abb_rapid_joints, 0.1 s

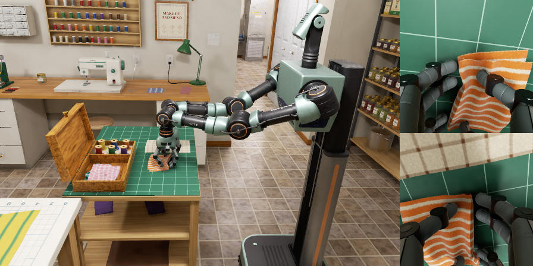R joints 55 -19 42 -10 -98 -159, 647 -51 878, 0 1 -100, -99 12 0, 23, tips 0 -20 146, 12 20 147, -12 20 147. L joints 58 -18 36 -8 -95 -160, 656 50 878, 0 -2 -100, 100 9 0, 24, tips 0 21 145, 12 -20 147, -12 -19 147. Torso joints 700. Base. Camera 569 1316 1582, -4 -92 -40, -100 3 3
T_ROB_R: MoveAbsJ [55.1,-18.5,41.6,-9.8,-97.5,-158.9], vmax, fine, tool0;
T_ROB_R: g_MoveTo 22.8;
T_ROB_R: Set_thumb [0.0,-20.3,145.5];
T_ROB_R: Set_index [11.5,19.6,146.8];
T_ROB_R: Set_middle [-11.5,19.7,146.5];
T_ROB_L: MoveAbsJ [58.4,-17.9,35.8,-8.3,-94.8,-160.0], vmax, fine, tool0;
T_ROB_L: g_MoveTo 24.0;
T_ROB_L: Set_thumb [0.0,21.5,145.1];
T_ROB_L: Set_index [11.5,-19.8,146.5];
T_ROB_L: Set_middle [-11.5,-19.4,146.8];
Set_torso [699.7];
Set_base [0.0,0.0,0.0];

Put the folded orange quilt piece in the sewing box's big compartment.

T_ROB_R: MoveAbsJ [56.2,-18.3,39.7,-9.4,-96.6,-158.6], vmax, fine, tool0;
T_ROB_R: g_MoveTo 13.7;
T_ROB_R: Set_thumb [0.0,-15.2,145.5];
T_ROB_R: Set_index [11.5,14.6,146.8];
T_ROB_R: Set_middle [-11.5,14.7,146.5];
T_ROB_L: MoveAbsJ [59.7,-17.6,33.4,-7.8,-93.6,-159.9], vmax, fine, tool0;
T_ROB_L: g_MoveTo 15.5;
T_ROB_L: Set_thumb [0.0,17.5,145.1];
T_ROB_L: Set_index [11.5,-14.8,146.5];
T_ROB_L: Set_middle [-11.5,-13.9,146.8];
